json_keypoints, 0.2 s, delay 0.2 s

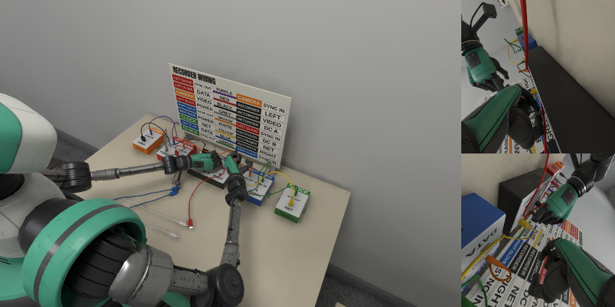R 651 -185 144, 99 -13 -7, 13 99 0, 15, tips 17 26 106, 17 69 108, 6 44 74, -10 40 66, -21 39 59. L 660 -42 74, 97 1 -24, -1 100 -2, 0, tips 17 -35 107, 18 -56 109, 6 -45 62, -10 -43 56, -22 -42 51. Base. Camera -30 -521 917, 61 36 -70, 50 -87 -1
{"right": {"points": [532.3, -169.5, 153.0, 648.7, -202.7, 144.3, 653.3, -168.0, 144.3], "thumb": [16.8, 26.1, 106.5], "index": [17.2, 68.6, 107.8], "middle": [6.4, 43.7, 73.8], "ring": [-9.7, 40.5, 65.8], "little": [-21.5, 39.1, 59.3]}, "left": {"points": [543.3, -43.0, 103.0, 659.7, -31.7, 74.2, 660.0, -52.2, 74.5], "thumb": [16.8, -35.1, 106.6], "index": [18.4, -55.9, 108.9], "middle": [6.2, -45.2, 62.2], "ring": [-10.0, -42.9, 56.2], "little": [-22.0, -41.6, 51.2]}, "base": [0.0, 0.0, 0.000]}

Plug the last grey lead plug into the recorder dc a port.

{"right": {"points": [532.3, -169.6, 153.1, 648.6, -202.8, 144.4, 653.2, -167.9, 144.4], "thumb": [16.9, 25.4, 107.1], "index": [17.2, 68.2, 108.2], "middle": [6.4, 43.8, 73.7], "ring": [-9.8, 40.5, 65.9], "little": [-21.0, 39.0, 59.3]}, "left": {"points": [542.9, -43.3, 94.9, 659.3, -32.2, 66.0, 659.5, -52.2, 66.3], "thumb": [17.4, -41.3, 104.3], "index": [20.4, -48.9, 104.9], "middle": [6.2, -45.3, 62.6], "ring": [-10.0, -42.6, 56.1], "little": [-21.3, -41.8, 52.0]}}
